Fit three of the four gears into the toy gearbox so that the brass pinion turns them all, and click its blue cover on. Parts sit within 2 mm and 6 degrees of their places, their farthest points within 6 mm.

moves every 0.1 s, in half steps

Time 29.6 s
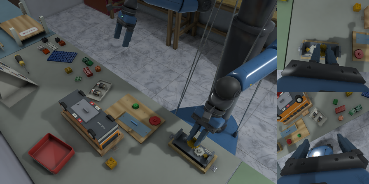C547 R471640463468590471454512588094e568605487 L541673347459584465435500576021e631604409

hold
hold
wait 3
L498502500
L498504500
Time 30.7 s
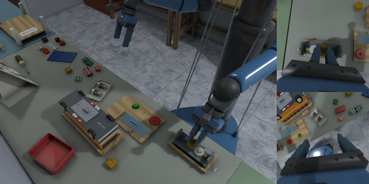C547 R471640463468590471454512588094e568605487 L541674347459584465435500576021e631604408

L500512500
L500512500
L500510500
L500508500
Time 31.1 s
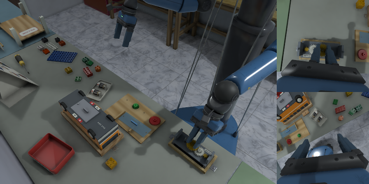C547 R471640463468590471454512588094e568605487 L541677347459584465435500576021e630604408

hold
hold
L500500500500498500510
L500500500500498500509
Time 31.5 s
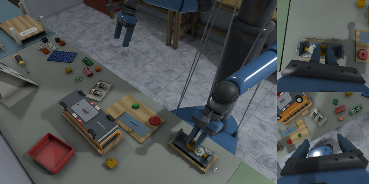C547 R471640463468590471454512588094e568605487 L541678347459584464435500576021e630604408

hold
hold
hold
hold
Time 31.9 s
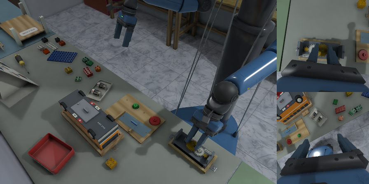C547 R471640463468590471454512588094e568605487 L541678347459584464434500575030e630604408

hold
L497482505
L493460509
L476452526502506500500
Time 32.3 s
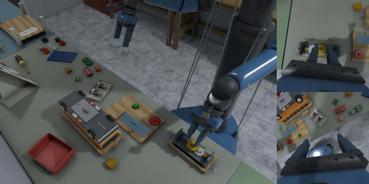C547 R471640463468590471454512588094e568605487 L540672348459584465435500576030e631604408

L451452548502512498503
L435460563501516496500
L430472568503516495500
L428492570504516497500
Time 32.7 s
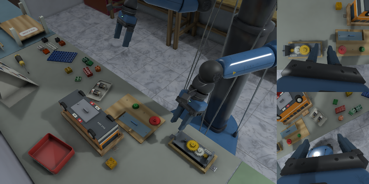C547 R471640463468590471454512588094e568605487 L526665362457586471444501583033e628605402

L430512570504516497500
L436530567504516497500
L439542562504516497500
L448548553502514498500
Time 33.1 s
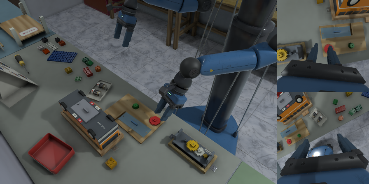C547 R471640463468590471454511588094e568605487 L512672377456587477454500589033e617606398

L458546541502510498500
L474544526
L488540512
L497526505
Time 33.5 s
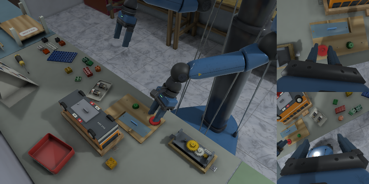C547 R471640463468590471454512588094e568605487 L507682382457588479457500590033e609606398

hold
hold
L502510502500500500497
L500520502500500500494
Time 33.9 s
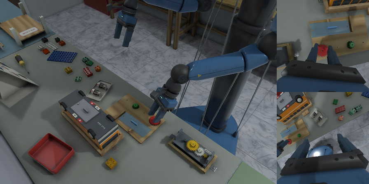C547 R471640463468590471454512588094e568605487 L507683382456588479457500590033e608606398

L501522504
L501520504
hold
L500502500
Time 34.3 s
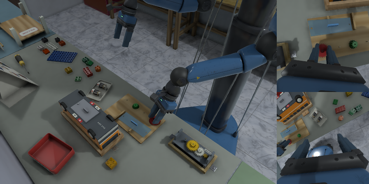C547 R471640463468590471454512588094e568605487 L507687382456588479457500590027e607606398

hold
L500500500500500500473
hold
hold
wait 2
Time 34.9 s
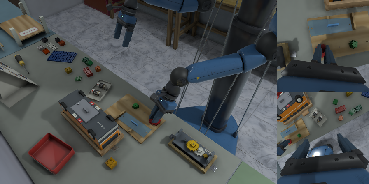C547 R471640463468590471454512588094e568605487 L507687382456588479457500590014e607606398

hold
hold
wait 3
L502472500
L505444495
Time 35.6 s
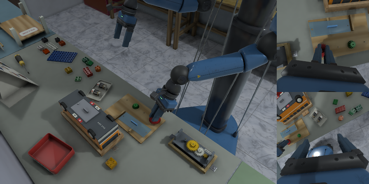C547 R471640463468590471454512588094e568605487 L507684382456587479457500590014e608606398

L521430478500496500500
L540426457500492500500
L555436441500490500500
L564452431500488500500
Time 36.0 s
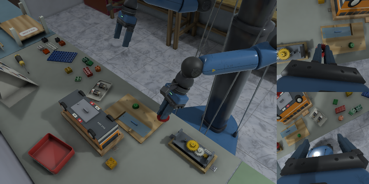C547 R471640463468590471454512588094e568605487 L516668372457588477452499588014e618606399

L569470426500486500500
L571484424498486498500
L568500429498486498500
L559514438500488500500
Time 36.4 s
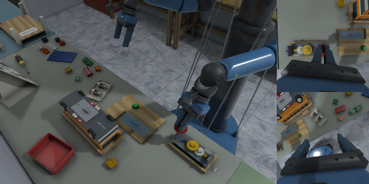C547 R471640463468590471454512588094e568605487 L531666356460588473443500582014e627605403

L536526462
L516534483
L505524493498498498500
hold
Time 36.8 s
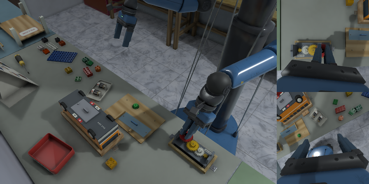C547 R471640463468590471454512588094e568605487 L535671352461588471441500581014e628605405

hold
hold
hold
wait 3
L500502500
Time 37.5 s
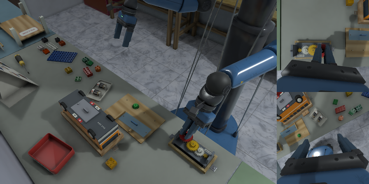C547 R471640463468590471454512588094e568605487 L535671352461588471441500581014e628605405

L502504500
L502506500
L500508502
L500510502
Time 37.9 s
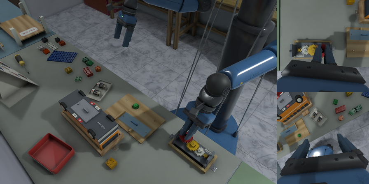C547 R471640463468590471454512588094e568605487 L535673353461588471441500581014e628605405

L502512500
L500510500
L500510500
L500510500
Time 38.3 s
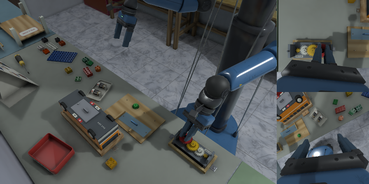C547 R471640463468590471454512588094e568605487 L535675353461588471441500581014e627605405

L500512500
L500510500
hold
hold
L502500500500500500510
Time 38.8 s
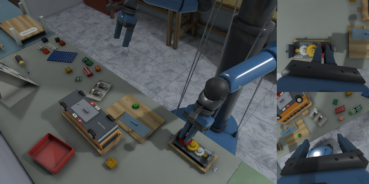C547 R471640463468590471454512588094e568605487 L535677352461588471441500581014e627605404

L502500500500500500509
hold
hold
hold
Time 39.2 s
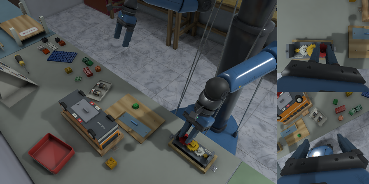C547 R471640463468590471454512588094e568605487 L535677352461588471441500581023e627605404

L496486503
L489466506500500500514
L468458515498498500500
L440462528496494499525
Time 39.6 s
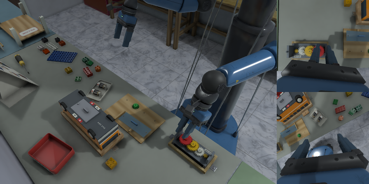C547 R471640463468590471454512588094e568605487 L530670355461587470440501580028e626605403

L421472537496492499500
L413482540496492499519
L413490540494492499500
L413494540494492499500
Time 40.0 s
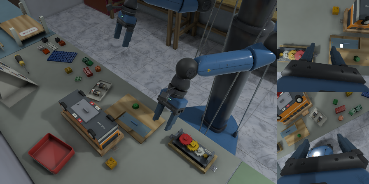C547 R471640463468590471454511588094e568605487 L511667364465586463435506576054e613606398

L415500542496492499500
L415508542496492499500
L421516539494492499500
L429522536493492497500
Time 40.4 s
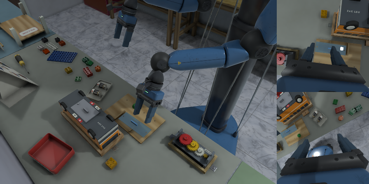C547 R471640463468590471454511588094e568605487 L495668372468585458431509572054e592603398

L442530527496494499500
L459538521
L478542514
L493538505
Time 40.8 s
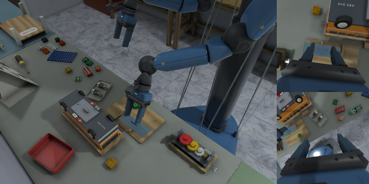C547 R471640463468590471454512588094e568605487 L485678377470584455429511569054e577598400

L500524500
L500510500
hold
hold
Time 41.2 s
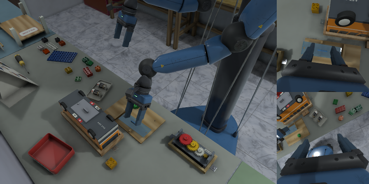C547 R471640463468590471454512588094e568605487 L485680377469584456429511570054e575597400

L502510500500500500497
L502520500500500500495
L500520500
L500518500
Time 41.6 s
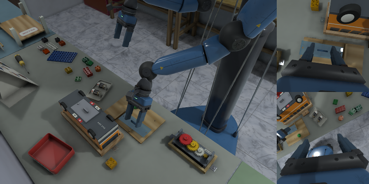C547 R471640463468590471454512588094e568605487 L485684377469584456429511570049e573596400

L500510500
hold
L500500500
L500500500500500500460
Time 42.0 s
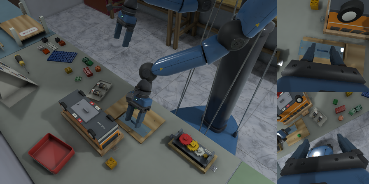C547 R471640463468590471454512588094e568605487 L485685377469584456429511570042e572596400

L500500500500500500460
L502500500500500500463
hold
hold
hold
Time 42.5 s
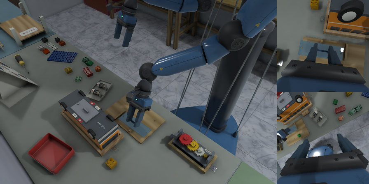C547 R471640463468590471454512588094e568605487 L485685377469584456429511570036e572596400

L506476497
L515452492
L541446477502500502500
L567448463503500504500
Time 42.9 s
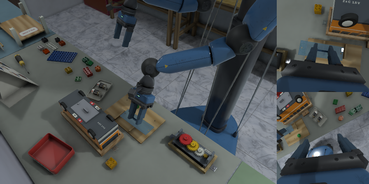C547 R471640463468590471454512588094e568605487 L489677374469585456429510570036e583600399

L582454457503500504500
L586462454503500504500
L586468452503500504500
L586472452502500502500
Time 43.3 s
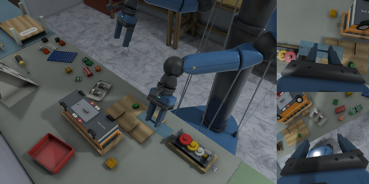C547 R471640463468590471454512588094e568605487 L505669366467585459429506570036e606606397

L588478452502500502500
L590484451503500504500
L590488453503500504500
L586492454503498504500
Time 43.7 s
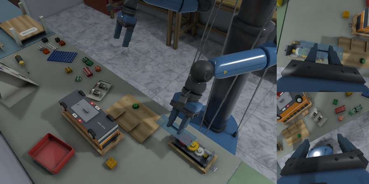C547 R471640463468590471454512588094e568605487 L527664354464585462429502571036e624606401

L576502458502498502500
L565512465502500502500
L541522477
L519528489
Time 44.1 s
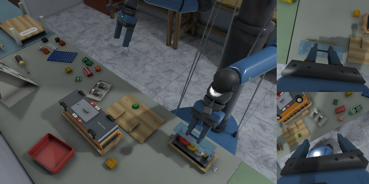C547 R471640463468590471454512588094e568605487 L541666346463585463429500571036e631604408

L506520497
L502508500
hold
hold
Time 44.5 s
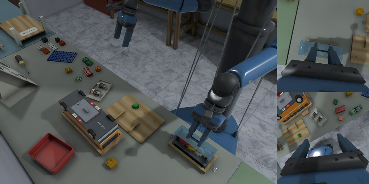C547 R471640463468590471454512588094e568605487 L542669346463585463429500570036e631604408

hold
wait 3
L500502500
L500506500
L500510500
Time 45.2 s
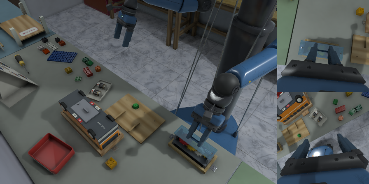C547 R471640463468590471454512588094e568605487 L542670346463585463429500570036e631604408

L500510500
L500510500
L500510500
L500510500
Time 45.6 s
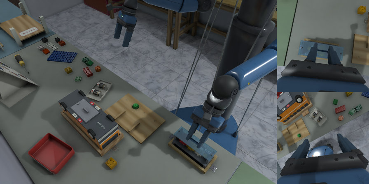C547 R471640463468590471454512588094e568605487 L542672346463585463429500570036e630604408

L500510500
L502514500
L502520500
L500520500
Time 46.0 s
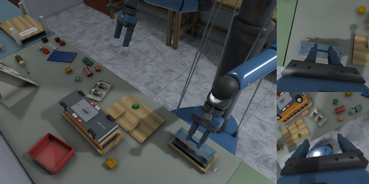C547 R472640463468590471454512588094e568605487 L542673346462585462429500570036e630604407

hold
hold
L500510500
L500502500502500498513
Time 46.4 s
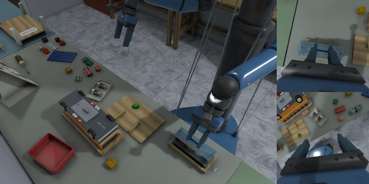C547 R472640463468590471454512588094e568605487 L542673346462584462429500570036e630604408

L500498500
hold
hold
hold
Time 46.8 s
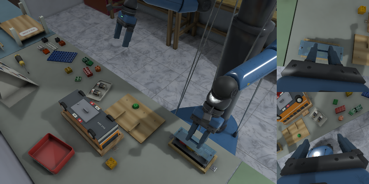C547 R471640463468590471454512588094e568605487 L542673346463585463429500570036e630604407

hold
hold
hold
L502496502500500500504
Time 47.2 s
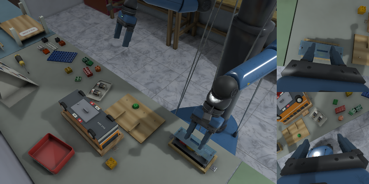C547 R471640463468590471454512588094e568605487 L542672346463585462429500570049e630604407

L505474505
L512448512500500500514
L527430528
L539422540500500500508
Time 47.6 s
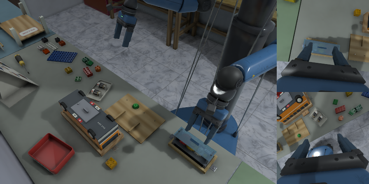C547 R471640463468590471454512588094e568605487 L545662349463585463429500570067e636603410

L538434536
L528452526
L512474514
hold
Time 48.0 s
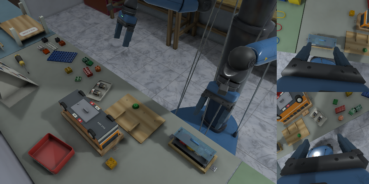C547 R472640463468590471454512588094e568605487 L551651355463585462429500570074e644600413

L500502500
hold
hold
hold
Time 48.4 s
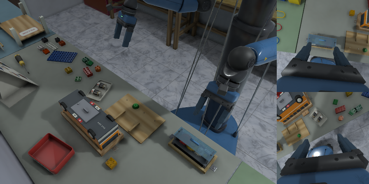C547 R471640463468590471454512588094e568605487 L551651355463585463429500570074e644600413

L500498500
hold
hold
hold
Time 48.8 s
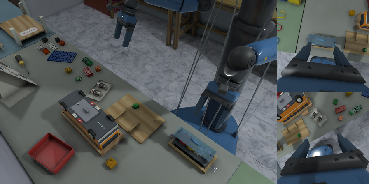C547 R471640463468590471454512588094e568605487 L551651355463585462429500570074e644600413

hold
hold
hold
hold
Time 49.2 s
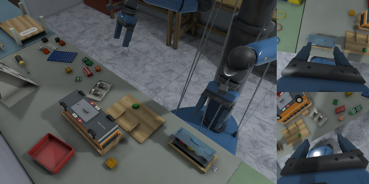C547 R471640463468590471454512588094e568605487 L551651355463585462429500570074e644600413

hold
hold
hold
hold
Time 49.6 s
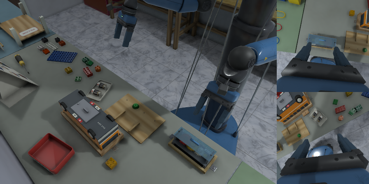C547 R471640463468590471454512588094e568605487 L551651355463585462429500570074e644600413

done
